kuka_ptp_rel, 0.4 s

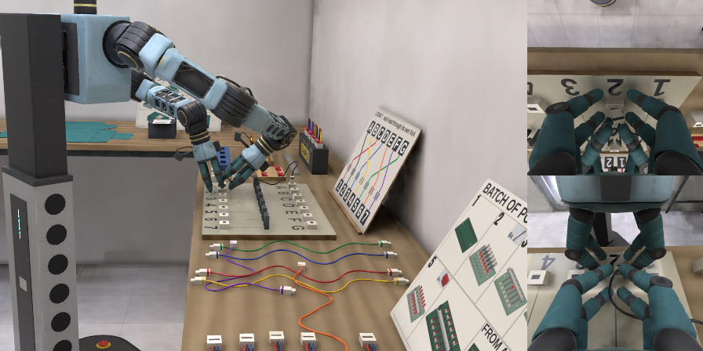R joints 46 45 -65 72 103 -96 -32, 382 -222 53, -55 45 -70, 63 78 0, 6, tips 19 -10 131, 19 12 132, -19 10 131, -19 -10 131. L joints 59 -13 -99 76 44 -71 -31, 351 -197 43, 25 -20 -95, 63 78 0, 29, tips 18 23 131, 19 -23 131, -19 -22 131, -19 23 131. Torso joints 760. Base. Camera -784 -1591 509, 67 70 -24, 73 -69 3

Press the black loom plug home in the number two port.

R: PTP_REL {A1 0.13, A2 0.22, A3 0.13, A4 0.41, A5 0.12, A6 -0.22, A7 0.31}
R: GRIP(0.0)
R: SET_index({index_x 0.0, index_y -1.1, index_z -1.0})
L: PTP_REL {A1 0.22, A2 0.22, A3 0.21, A4 0.61, A5 0.09, A6 -0.38, A7 0.12}
L: GRIP(16.1)
L: SET_thumb({thumb_x 0.0, thumb_y -5.4, thumb_z 0.0})
L: SET_index({index_x 0.0, index_y 5.1, index_z -0.1})
L: SET_middle({middle_x 0.0, middle_y 6.3, middle_z 0.0})
L: SET_ring({ring_x 0.0, ring_y -5.1, ring_z 0.0})
